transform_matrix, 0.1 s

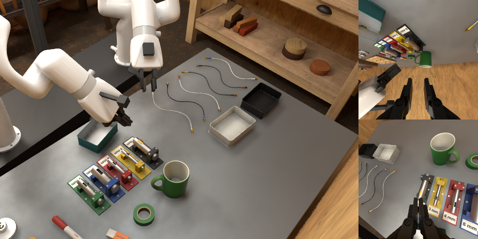R 469 -125 977, 54 38 -75, 25 -92 -29, 2. L 449 13 1020, 58 -54 -61, 64 76 -7, 23. Camera 964 -620 1736, -35 58 -73, 80 60 9
right matrix: 0.804 0.252 0.539 0.469 0.036 -0.925 0.379 -0.125 0.594 -0.286 -0.752 0.977; gripper: 0.002
left matrix: -0.502 0.641 0.581 0.449 0.349 0.765 -0.542 0.013 -0.792 -0.069 -0.607 1.020; gripper: 0.023

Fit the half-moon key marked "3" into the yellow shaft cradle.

right matrix: 0.784 0.167 0.598 0.466 0.007 -0.966 0.260 -0.130 0.621 -0.199 -0.758 0.965; gripper: 0.000
left matrix: -0.504 0.642 0.578 0.461 0.351 0.763 -0.542 0.060 -0.789 -0.070 -0.610 1.014
